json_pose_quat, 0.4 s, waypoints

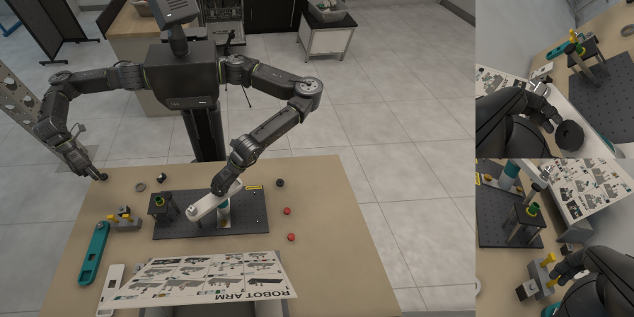R 385 -375 203, 0 0 -100, 77 63 0, 55, tips 12 6 106, 20 73 106, 5 74 105, -8 34 55, -18 33 49. L 494 123 195, 0 -1 -100, -47 88 -1, 40, tips 15 -13 105, 21 -66 105, 4 -65 106, -8 -36 47, -18 -35 43. Base. Camera 878 171 899, -59 2 -81, 7 100 -3
{"right": {"position": [0.385, -0.375, 0.203], "rotation": [0.000, -0.428, -0.904, 0.000], "gripper": 0.055, "thumb": [0.012, 0.006, 0.106], "index": [0.020, 0.073, 0.106], "middle": [0.005, 0.074, 0.105], "ring": [-0.008, 0.034, 0.055], "little": [-0.018, 0.033, 0.049]}, "left": {"position": [0.494, 0.123, 0.195], "rotation": [0.001, 0.243, -0.970, 0.003], "gripper": 0.040, "thumb": [0.015, -0.013, 0.105], "index": [0.021, -0.066, 0.105], "middle": [0.004, -0.065, 0.106], "ring": [-0.008, -0.036, 0.047], "little": [-0.018, -0.035, 0.043]}, "base": [0.000, 0.000, 0.000]}

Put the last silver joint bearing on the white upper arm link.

{"right": {"position": [0.371, -0.339, 0.136], "rotation": [0.002, -0.273, -0.962, 0.002], "gripper": 0.059, "thumb": [0.013, 0.002, 0.105], "index": [0.020, 0.077, 0.106], "middle": [0.005, 0.077, 0.105], "ring": [-0.008, 0.034, 0.056], "little": [-0.018, 0.033, 0.050]}, "left": {"position": [0.467, 0.214, 0.232], "rotation": [0.000, 0.361, -0.933, 0.004], "gripper": 0.051, "thumb": [0.014, -0.007, 0.105], "index": [0.020, -0.072, 0.105], "middle": [0.005, -0.071, 0.105], "ring": [-0.008, -0.035, 0.053], "little": [-0.018, -0.033, 0.048]}}
